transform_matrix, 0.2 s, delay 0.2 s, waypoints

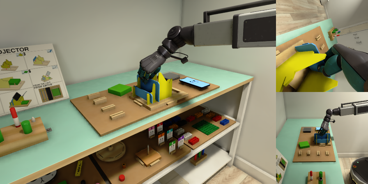R 721 -138 871, 43 -22 -88, 34 94 -6, 2, tips 15 38 122, 20 56 121, 5 55 123, -12 54 119, -27 52 107. Base. Camera 351 541 1147, 48 -78 -39, -86 -51 -3
matrix: -0.833 0.345 0.433 0.721 0.275 0.937 -0.216 -0.138 -0.480 -0.061 -0.875 0.871; gripper: 0.002; thumb: 0.015 0.038 0.122; index: 0.020 0.056 0.121; middle: 0.005 0.055 0.123; ring: -0.012 0.054 0.119; little: -0.027 0.052 0.107
base: 0.000 0.000 0.000

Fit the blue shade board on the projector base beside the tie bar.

matrix: -0.832 0.348 0.433 0.722 0.278 0.936 -0.217 -0.138 -0.481 -0.060 -0.875 0.871; gripper: 0.015; thumb: 0.015 0.030 0.121; index: 0.021 0.064 0.122; middle: 0.005 0.063 0.123; ring: -0.012 0.063 0.119; little: -0.028 0.063 0.108
